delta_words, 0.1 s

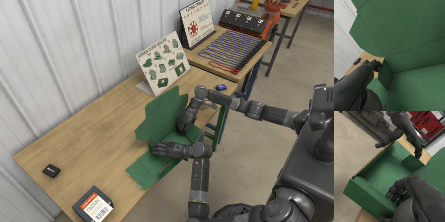R 116 951 806, -1 100 2, -66 1 -75, 39, tips 15 20 125, 21 75 125, 4 74 126, -12 71 122, -28 71 109. L 15 944 640, -21 95 23, 91 28 -31, 96, tips 15 36 106, 21 -130 107, 4 -130 108, -13 -131 104, -30 -124 85. Base. Camera 1796, 0 71 71, 100 0 0

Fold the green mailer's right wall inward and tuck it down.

R left 5 down 3 away 3 tipaway 0 close 2t500501500i500500500m500500500r500500500l500500500 L left 6 up 15 away 6 tipaway 1 tipright 1t500499500i500500501m500503502r500501501l500499498 B501500500
